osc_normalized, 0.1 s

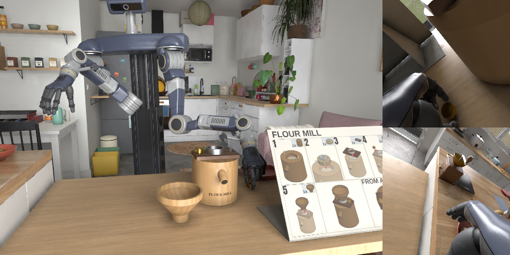R 442 -154 294, 4 0 -100, 100 1 4, 96, tips 15 -12 123, 21 106 124, 4 106 125, -13 107 122, -28 104 102. L 330 547 17, -1 -1 -100, -93 -37 1, 24, tips 15 -20 124, 16 -74 125, 6 -44 70, -10 -41 61, -22 -40 54. Base. Camera 1319 508 401, -97 -19 -17, -19 98 0

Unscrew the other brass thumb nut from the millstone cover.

[0.000, 0.000, 0.000, 0.000, 0.000, 0.000, -1.00, 0.000, 0.000, 0.000, 0.000, 0.000, 0.000, 0.000, 0.000, 0.000, 0.000, 0.000, 0.000, 0.000, 0.000, 0.000, -0.001, -0.001, 0.037, 0.000, 0.000, 0.000, 0.48, 0.000, 0.000, 0.000, 0.000, 0.000, 0.000, 0.000, 0.000, 0.000, 0.001, -0.002, 0.008, 0.000, 0.000, 0.000, 0.000, 0.000, 0.000]
